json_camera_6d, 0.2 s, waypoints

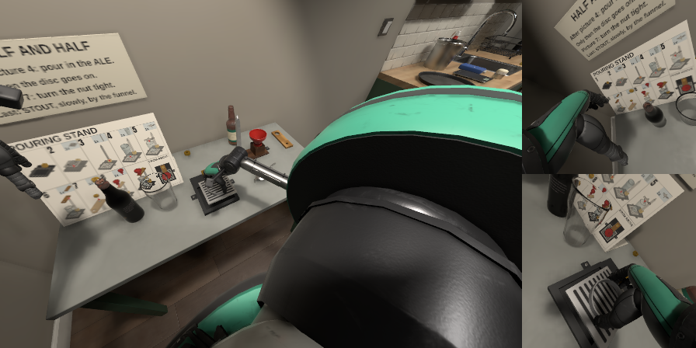R -179 48 702, -4 66 75, -84 -43 34, 74, tips 15 5 126, 21 94 127, 4 94 125, -12 91 122, -27 93 107. L -484 8 360, -4 66 75, 77 50 -40, 96, tips 15 12 123, 21 -106 124, 4 -106 125, -13 -107 122, -28 -104 102. Base. Head -50 47. Camera 626, 4 -66 -75
{"right": {"position": [-0.179, 0.048, 0.702], "rotation": [-0.543, 0.616, -0.571, -0.839, -0.427, 0.337], "gripper": 0.074, "thumb": [0.015, 0.005, 0.126], "index": [0.021, 0.094, 0.127], "middle": [0.004, 0.094, 0.125], "ring": [-0.012, 0.091, 0.122], "little": [-0.027, 0.093, 0.107]}, "left": {"position": [-0.484, 0.008, 0.360], "rotation": [0.638, -0.561, 0.528, 0.769, 0.499, -0.399], "gripper": 0.096, "thumb": [0.015, 0.012, 0.123], "index": [0.021, -0.106, 0.124], "middle": [0.004, -0.106, 0.125], "ring": [-0.013, -0.107, 0.122], "little": [-0.028, -0.104, 0.102]}, "base": [0.000, 0.000, 0.000], "head": [-0.878, 0.818]}

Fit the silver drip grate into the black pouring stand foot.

{"right": {"position": [-0.192, 0.054, 0.701], "rotation": [-0.543, 0.616, -0.571, -0.839, -0.431, 0.333], "gripper": 0.059, "thumb": [0.015, 0.032, 0.124], "index": [0.021, 0.085, 0.128], "middle": [0.004, 0.078, 0.123], "ring": [-0.012, 0.091, 0.122], "little": [-0.027, 0.093, 0.107]}, "left": {"position": [-0.483, 0.008, 0.359], "rotation": [0.638, -0.561, 0.527, 0.769, 0.499, -0.399], "gripper": 0.096, "thumb": [0.015, 0.012, 0.123], "index": [0.021, -0.106, 0.124], "middle": [0.004, -0.106, 0.125], "ring": [-0.013, -0.107, 0.122], "little": [-0.028, -0.104, 0.102]}, "base": [0.000, 0.000, 0.000], "head": [-0.876, 0.817]}
